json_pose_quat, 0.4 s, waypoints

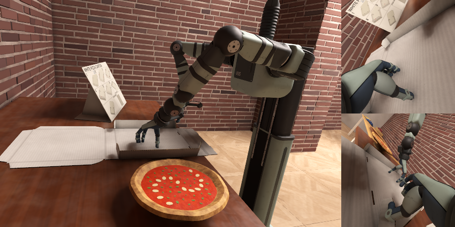R 392 -105 855, 29 30 -91, 65 64 42, 31, tips 13 9 91, 13 69 91, 5 36 62, -9 33 56. L 542 39 816, 0 1 -100, -69 72 1, 66, tips 13 -3 106, 18 -78 107, 3 -85 105, -10 -84 102. Base. Camera 745 879 1207, -30 -91 -29, -95 29 10
{"right": {"position": [0.392, -0.105, 0.855], "rotation": [0.076, 0.375, 0.902, 0.200], "gripper": 0.031, "thumb": [0.013, 0.009, 0.091], "index": [0.013, 0.069, 0.091], "middle": [0.005, 0.036, 0.062], "ring": [-0.009, 0.033, 0.056]}, "left": {"position": [0.542, 0.039, 0.816], "rotation": [0.002, -0.374, 0.928, 0.005], "gripper": 0.066, "thumb": [0.013, -0.003, 0.106], "index": [0.018, -0.078, 0.107], "middle": [0.003, -0.085, 0.105], "ring": [-0.010, -0.084, 0.102]}, "base": [0.000, 0.000, 0.000]}

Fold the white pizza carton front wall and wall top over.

{"right": {"position": [0.347, -0.052, 0.869], "rotation": [0.074, 0.346, 0.910, 0.216], "index": [0.012, 0.070, 0.091], "middle": [0.005, 0.036, 0.063], "ring": [-0.009, 0.033, 0.055]}, "left": {"position": [0.533, 0.077, 0.858], "rotation": [-0.015, -0.291, 0.953, 0.083], "gripper": 0.075, "thumb": [0.013, 0.004, 0.104], "index": [0.018, -0.083, 0.105], "middle": [0.003, -0.083, 0.105], "ring": [-0.011, -0.083, 0.102]}}
